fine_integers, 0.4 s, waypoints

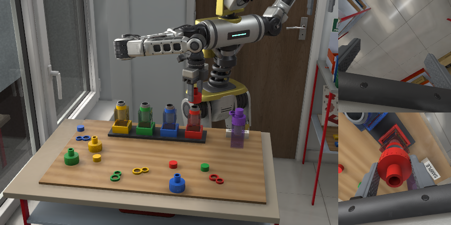R 290 -328 190, 0 0 -100, -44 90 0, 50. L 277 294 455, 0 0 -100, 0 100 0, 110. Base. Camera 1627 -1169 847, -80 43 -42, 48 88 0
29002,-32760,19031,7106,-30590,-22,5031,27700,29350,45468,6,31412,5,11000,0,0,0

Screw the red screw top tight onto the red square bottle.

28984,-32741,15662,7016,-30631,-3,4458,27696,29352,45467,6,31412,1,11000,0,1,4
